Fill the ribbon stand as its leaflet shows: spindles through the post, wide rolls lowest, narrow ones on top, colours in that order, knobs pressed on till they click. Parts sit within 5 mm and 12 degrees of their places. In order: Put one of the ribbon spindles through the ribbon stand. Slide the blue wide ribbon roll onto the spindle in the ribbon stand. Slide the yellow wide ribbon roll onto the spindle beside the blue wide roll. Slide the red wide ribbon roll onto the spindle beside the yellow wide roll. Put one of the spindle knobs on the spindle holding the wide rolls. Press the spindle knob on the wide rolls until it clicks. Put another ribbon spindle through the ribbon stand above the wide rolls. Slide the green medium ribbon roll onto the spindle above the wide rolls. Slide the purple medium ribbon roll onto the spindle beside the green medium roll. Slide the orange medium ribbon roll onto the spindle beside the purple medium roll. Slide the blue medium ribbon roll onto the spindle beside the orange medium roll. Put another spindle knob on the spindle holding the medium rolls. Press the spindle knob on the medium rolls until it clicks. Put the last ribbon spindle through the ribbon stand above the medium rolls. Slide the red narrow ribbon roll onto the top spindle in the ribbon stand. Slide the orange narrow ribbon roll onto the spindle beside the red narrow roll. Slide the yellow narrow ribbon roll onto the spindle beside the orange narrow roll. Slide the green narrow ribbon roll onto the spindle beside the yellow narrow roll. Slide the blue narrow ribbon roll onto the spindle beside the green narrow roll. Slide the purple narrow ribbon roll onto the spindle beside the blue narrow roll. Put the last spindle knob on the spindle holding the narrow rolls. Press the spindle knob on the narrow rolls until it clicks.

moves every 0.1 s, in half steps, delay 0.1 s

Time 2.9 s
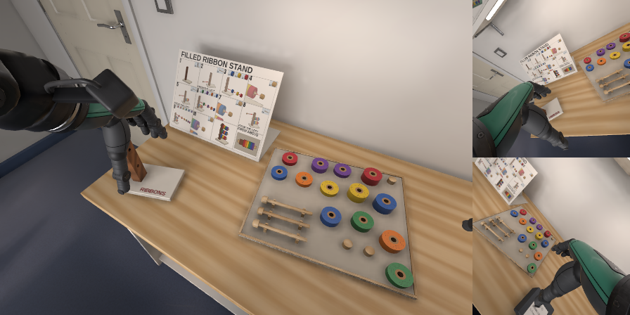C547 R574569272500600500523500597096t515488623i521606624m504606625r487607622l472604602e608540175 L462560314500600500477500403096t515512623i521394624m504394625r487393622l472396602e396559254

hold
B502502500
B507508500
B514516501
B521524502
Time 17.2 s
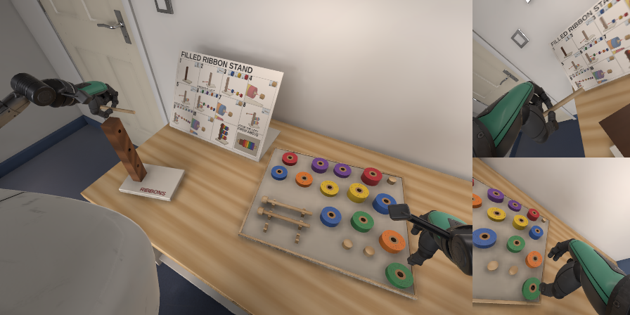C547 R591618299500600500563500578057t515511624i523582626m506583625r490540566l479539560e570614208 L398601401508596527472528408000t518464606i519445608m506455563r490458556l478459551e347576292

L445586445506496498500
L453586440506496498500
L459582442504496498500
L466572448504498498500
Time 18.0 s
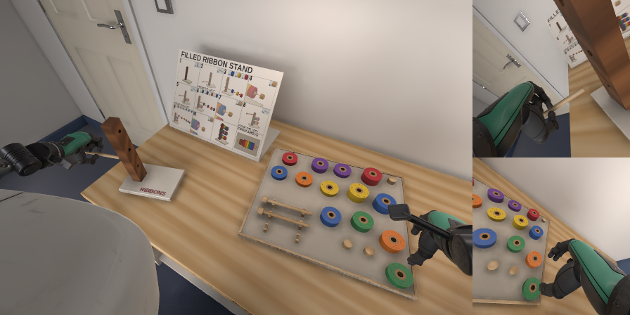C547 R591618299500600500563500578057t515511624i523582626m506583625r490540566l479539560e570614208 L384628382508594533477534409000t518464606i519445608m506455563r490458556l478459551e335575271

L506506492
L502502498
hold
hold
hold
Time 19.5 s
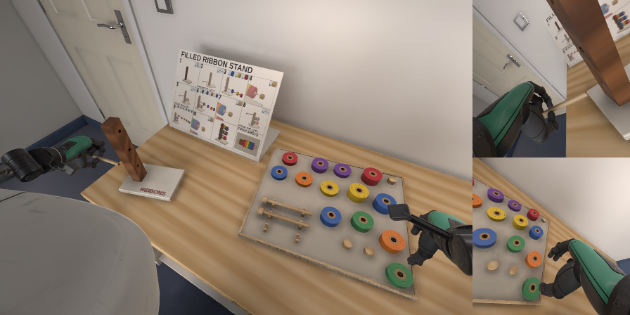C547 R591618299500600500563500578057t515511624i523582626m506583625r490540566l479539560e570614208 L385629382508594534477535409000t517464606i520445608m506455563r490457556l479461553e335575270

hold
L502500500494498500500
L504502498488496501500
L508502496480494501500
L508504496472492503500
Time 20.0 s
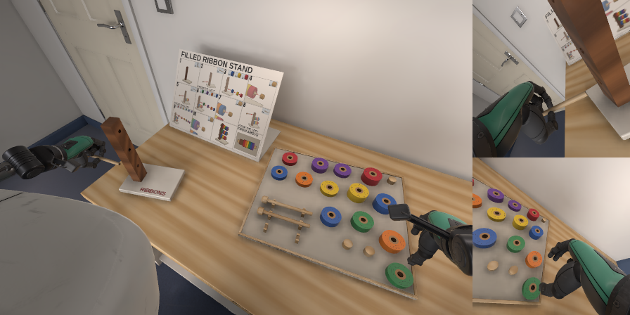C547 R591618299500600500563500578057t515511624i523582626m506583625r490540566l479539560e570614208 L386629381507596527479528406000t517464606i520445608m506455563r490457556l479461553e335575272

L510504496470492503500
L512502497470492503500
L508502496474492503500
L508502496478494503500
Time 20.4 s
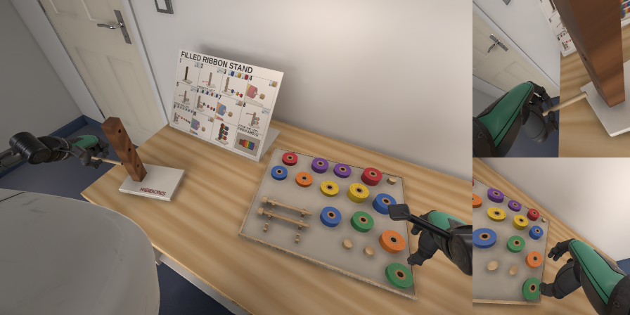C547 R591618299500600500563500578057t515511624i523582626m506583625r490540566l479539560e570614208 L388630380505600507484508402000t517464606i520445608m506455563r490457556l479461553e338577279

L506502496486496501500
L504500498490496502500
hold
hold
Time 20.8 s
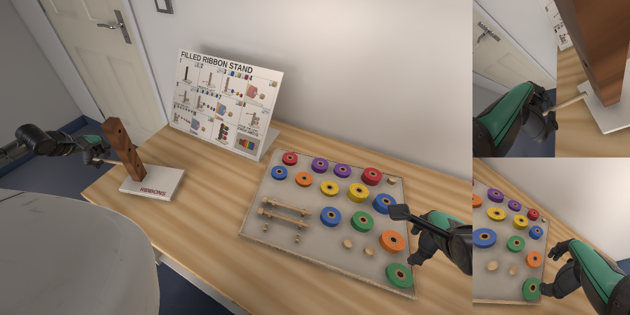C547 R591618299500600500563500578057t515511624i523582626m506583625r490540566l479539560e570614208 L389631379503600499486500401000t517464606i520445608m506455563r490457556l479461553e340578282

hold
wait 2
L506500498
L512500499
L516500497
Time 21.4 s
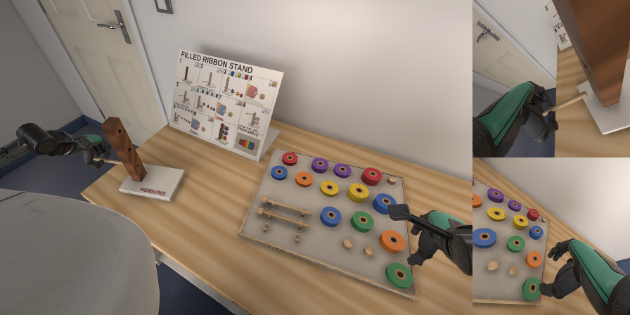C547 R591618299500600500563500578057t515511624i523582626m506583625r490540566l479539560e570614208 L389631379503600499486500401000t517464606i520445608m506455563r490457556l479461553e340578282

L514498497
L514498497
L512498497
L510500496
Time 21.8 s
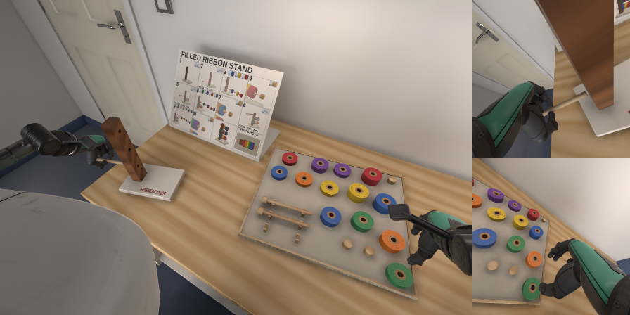C547 R591618299500600500563500578057t515511624i523582626m506583625r490540566l479539560e570614208 L392630378503600499486500401000t517464606i520445608m506455563r490457556l479461553e340579283

L508500498
L508500498e502494504
hold
hold
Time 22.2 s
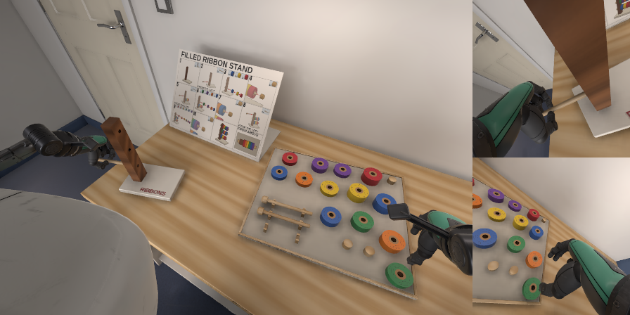C547 R590618300500600500563500578057t515511624i523582626m506583625r490540566l479539560e570614208 L393631378503600499487500401000t516464605i520445608m506455563r490457556l479461553e341578283

hold
hold
L494498502
L482498505
L474498505
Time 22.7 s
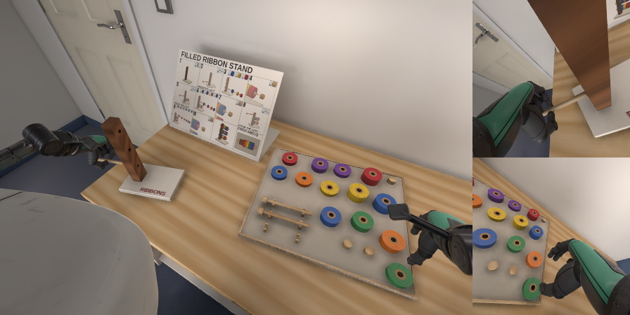C547 R591618299500600500563500578057t515511624i523582626m506583625r490540566l479539560e570614208 L392631378503600499486500401000t517464606i520445608m506455563r490457556l479461553e341578283

L476500505
L486500503
hold
hold
